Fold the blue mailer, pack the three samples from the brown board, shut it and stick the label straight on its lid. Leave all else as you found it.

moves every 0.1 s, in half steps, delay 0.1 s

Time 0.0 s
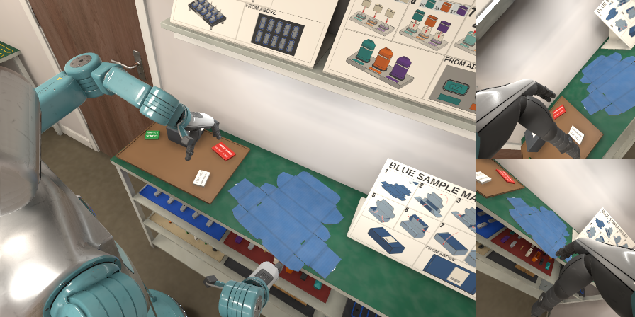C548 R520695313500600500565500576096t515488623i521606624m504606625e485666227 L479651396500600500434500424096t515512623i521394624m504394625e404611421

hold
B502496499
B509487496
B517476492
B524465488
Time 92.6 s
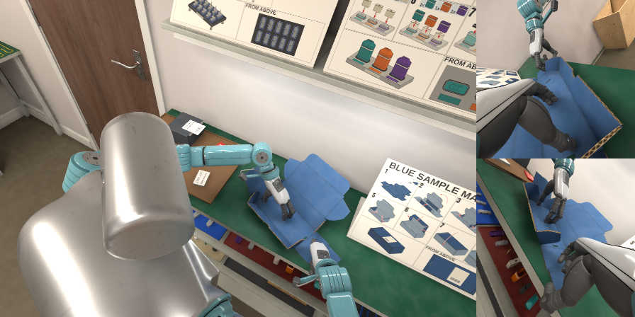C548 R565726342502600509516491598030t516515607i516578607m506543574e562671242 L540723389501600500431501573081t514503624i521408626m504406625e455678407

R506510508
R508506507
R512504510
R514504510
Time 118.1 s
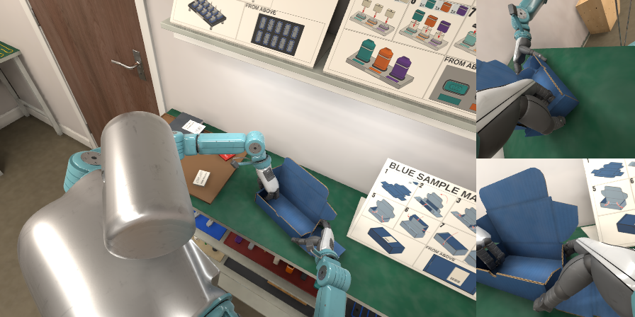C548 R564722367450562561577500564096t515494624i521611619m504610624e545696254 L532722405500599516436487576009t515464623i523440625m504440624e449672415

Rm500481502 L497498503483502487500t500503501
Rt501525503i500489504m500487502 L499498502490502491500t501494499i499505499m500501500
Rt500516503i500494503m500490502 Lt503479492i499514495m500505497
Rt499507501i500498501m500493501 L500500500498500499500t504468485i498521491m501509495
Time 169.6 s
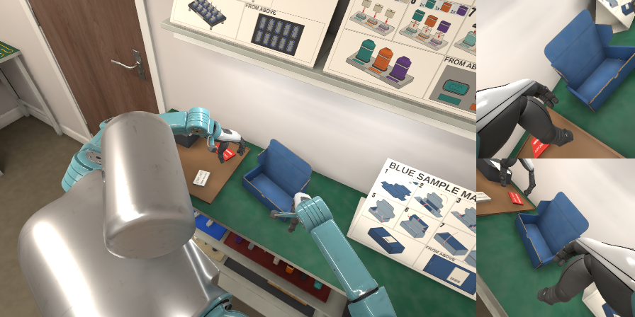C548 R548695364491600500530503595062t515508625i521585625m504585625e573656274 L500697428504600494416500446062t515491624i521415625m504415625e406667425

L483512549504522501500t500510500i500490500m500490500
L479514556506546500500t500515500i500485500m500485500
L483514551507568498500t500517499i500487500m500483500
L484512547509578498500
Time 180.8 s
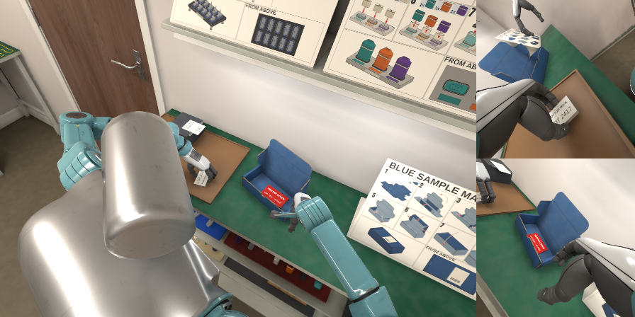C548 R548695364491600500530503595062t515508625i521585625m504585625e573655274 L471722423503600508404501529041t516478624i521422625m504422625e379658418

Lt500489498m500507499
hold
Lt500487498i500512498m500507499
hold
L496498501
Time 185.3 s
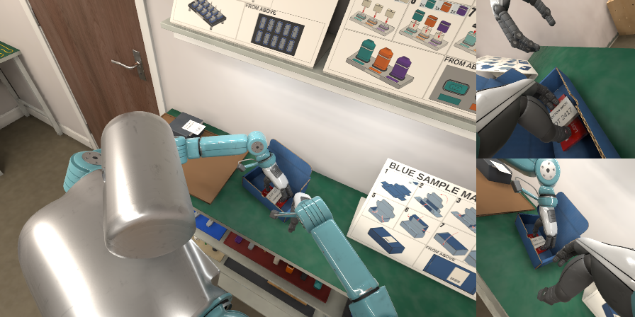C548 R548695364491600500530503595062t515508625i521585625m504585625e573655274 L541720404506600506423500564050t515485624i521419625m504420625e451674412

L492428498i500496500
L465420506m500496500
L434422520500498500500
L406448535500480500500
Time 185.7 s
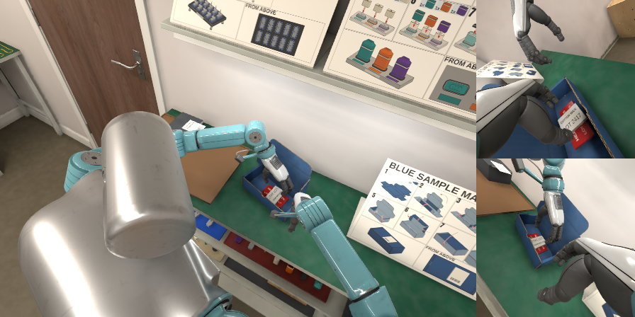C548 R548695364491600500530503595062t515508625i521585625m504585625e573655274 L538706404506600506423501564061t515491624i521415625m504416625e448670416

L391480543500458500500
L384498547499442502500
L383500549499434502500
L387500552498432499500
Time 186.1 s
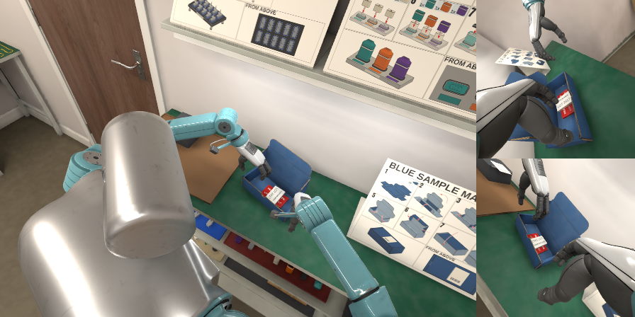C548 R548695364491600500530503595062t515508625i521585625m504585625e573655274 L516699413504600508409500541062t515492624i521415625m504415625e424670424

L388502555498430499500
L393502560499430502500
L397500568499430502500e397452489
L398500572499430502500
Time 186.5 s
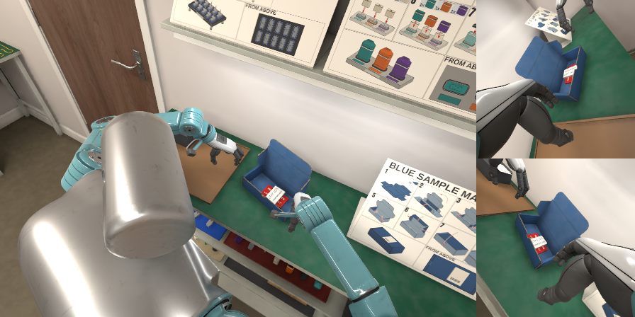C548 R548695364491600500530503595062t515508625i521585625m504585625e573655274 L489699427499600509401501485062t515492624i521415625m504415625e392663423

L398500572499430502500
L399502573500430500500
L399500575500430500500
L399500575500430500500
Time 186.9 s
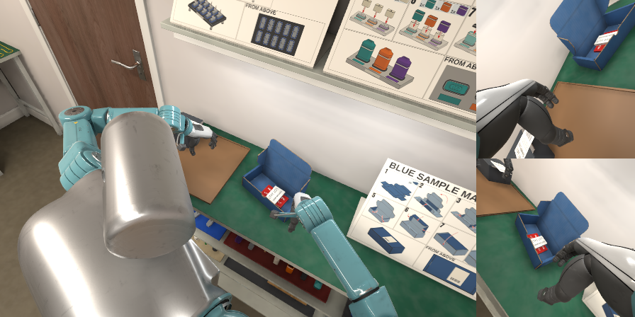C548 R548695364491600500530503595062t515508625i521585625m504585625e573655274 L470700441495600507418501443062t515492624i521415625m504415625e379653420

L399500575500430500500
L399500575500430500500
L399500573499430502500
L397500574499430502500
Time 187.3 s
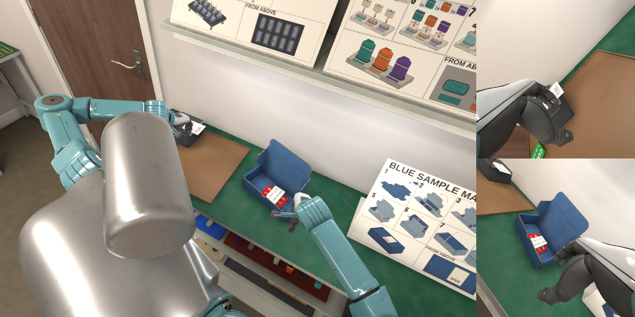C548 R548695364491600500530503595062t515508625i521585625m504585625e573655274 L448699457493600504457501410062t515492624i521415625m504415625e370640416

L397502574500432500500
L399508573500454500500
L402518569499480502500
L422536552
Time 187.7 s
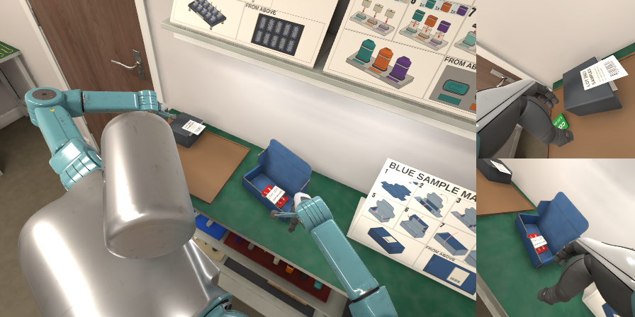C548 R548695364491600500530503595062t515508625i521585625m504585625e573655274 L427700472492600500501500400062t515492624i521415625m504415625e368633414

L449552531502500501500
L475552514
L490544505
L498526501
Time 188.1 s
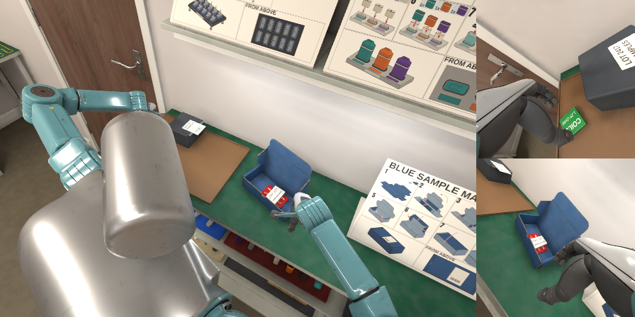C548 R548695364491600500530503595062t515508625i521585625m504585625e573655274 L415709480492600500503500400062t515492624i521415625m504415625e367632413

L500510500
hold
hold
L497518497500498500500
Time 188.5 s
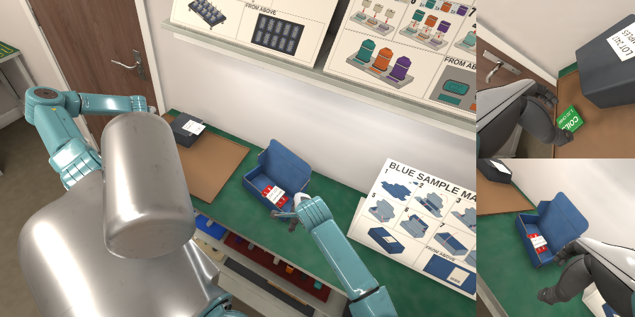C548 R548695364491600500530503595062t515508625i521585625m504585625e573655274 L414713481491600500503500400062t515492624i521415625m504415625e367633414

L495534496500494500500
L494540498
L496536499
L498528499
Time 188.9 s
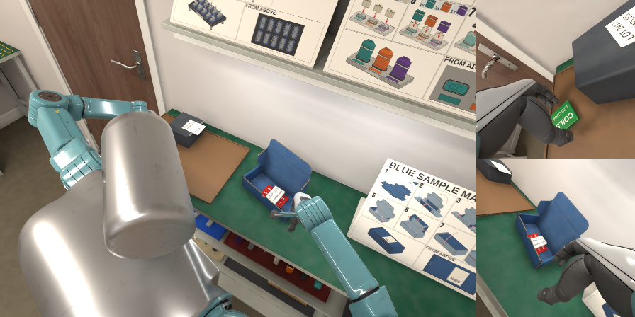C548 R548695364491600500530503595062t515508625i521585625m504585625e573655274 L413719480491600500506500400062t515492624i521415625m504415625e368637414

L498518499t500496500i500503500m500503500
L498510499t500491500i500506500m500508500
Lt500489500m500510500
Lt500494500m500505500
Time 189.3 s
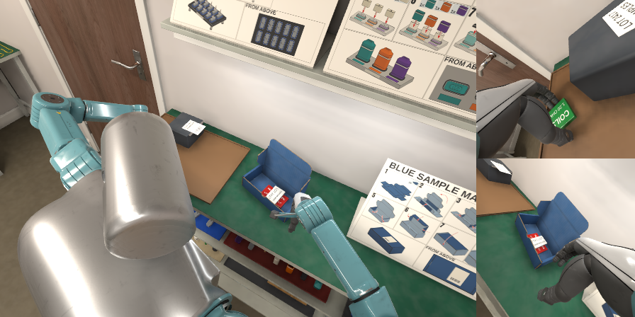C548 R548695364491600500530503595062t515508625i521585625m504585625e573655274 L413722480492600500506501400057t515490624i521417625m504420625e368639415

Li500505500m500504500
Lt500496500i500505500
hold
Lt500495500i500505500
Li500505500
hold
Li500505500
Lt500494500
hold
Lt500499500i500505500
Lt501495500i500502500m500502500
Lt501489499i500506499m500504499
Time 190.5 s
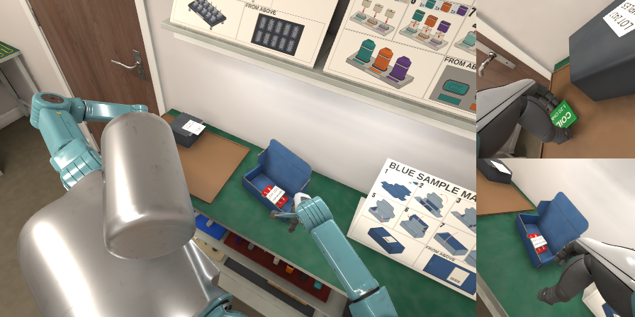C548 R548695364491600500530503595062t515508625i521585625m504585625e573655274 L413722480492600500506501400051t515488625i521421626m504425625e368639415

Lt501483498i500510499m500505499
Lt501482498
Lt501481497i500508499m500507498
Li500508499m500509498
hold
